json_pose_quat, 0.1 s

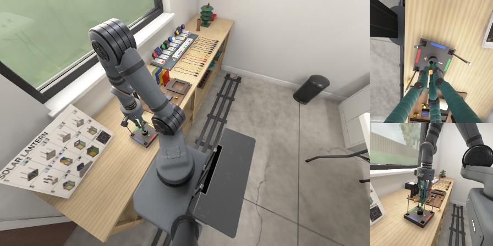R 388 -158 135, 0 0 -100, 61 79 0, 12. Base. Camera -30 107 841, 23 -48 -85, -90 -43 0
{"arm": {"position": [0.388, -0.158, 0.135], "rotation": [0.000, 0.323, 0.946, 0.000], "gripper": 0.012}, "base": [0.000, 0.000, 0.000]}

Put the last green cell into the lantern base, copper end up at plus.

{"arm": {"position": [0.388, -0.159, 0.126], "rotation": [-0.001, 0.324, 0.946, 0.002], "gripper": 0.000}}
